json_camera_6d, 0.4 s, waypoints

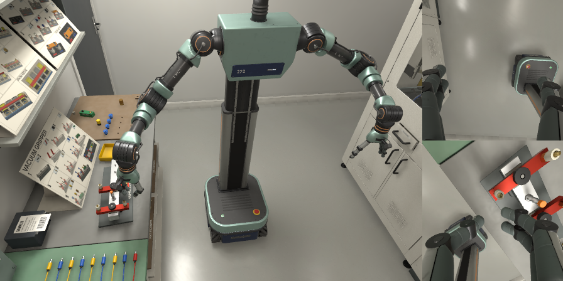R -325 208 1124, -12 72 68, -93 -33 18, 24, tips 0 -21 145, 12 20 147, -12 20 146. L 731 64 1304, -1 75 67, -99 8 -11, 126, tips 0 75 145, 12 -74 147, -12 -74 147. Base. Camera 1046, 1 -75 -66
{"right": {"position": [-0.325, 0.208, 1.124], "rotation": [-0.354, 0.611, -0.708, -0.927, -0.327, 0.181], "gripper": 0.024, "thumb": [0.000, -0.021, 0.145], "index": [0.012, 0.020, 0.147], "middle": [-0.012, 0.020, 0.146]}, "left": {"position": [0.731, 0.064, 1.304], "rotation": [0.134, 0.661, -0.738, -0.991, 0.082, -0.106], "gripper": 0.126, "thumb": [0.000, 0.075, 0.145], "index": [0.012, -0.074, 0.147], "middle": [-0.012, -0.074, 0.147]}, "base": [0.000, 0.000, 0.000]}

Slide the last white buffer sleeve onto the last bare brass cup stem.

{"right": {"position": [-0.303, 0.195, 1.140], "rotation": [0.231, 0.651, -0.723, -0.960, 0.033, -0.276], "gripper": 0.023, "thumb": [0.000, -0.021, 0.145], "index": [0.012, 0.020, 0.147], "middle": [-0.012, 0.019, 0.146]}, "left": {"position": [0.731, 0.065, 1.304], "rotation": [0.134, 0.661, -0.738, -0.991, 0.083, -0.106], "gripper": 0.126, "thumb": [0.000, 0.075, 0.145], "index": [0.012, -0.074, 0.147], "middle": [-0.012, -0.074, 0.147]}, "base": [0.000, 0.000, 0.000]}
